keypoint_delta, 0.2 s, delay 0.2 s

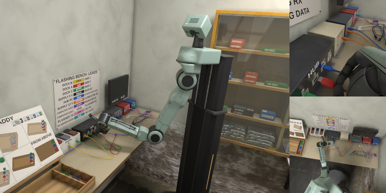R -290 782 1416, -46 87 17, 40 3 92, 0, tips 22 50 128, 25 68 130, 8 54 76, -14 52 68. Base. Camera 817, 2 31 95, 100 -7 0

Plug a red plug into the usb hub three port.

R496499502507503497507503497t500502499i500498499m500499505r500498504 B500500500
